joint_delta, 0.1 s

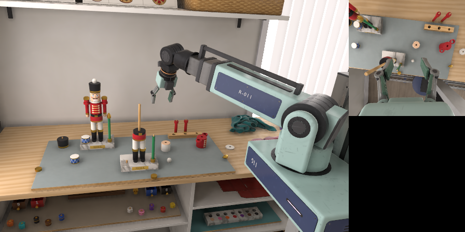R joints 56 99 35 33 -9 -78 -155, 360 -517 305, 7 -38 -92, -99 -16 -1, 67. Torso joints 698. Base. Camera 585 594 705, -23 -89 -38, -97 23 6

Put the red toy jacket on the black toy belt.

R574455496496510527491500
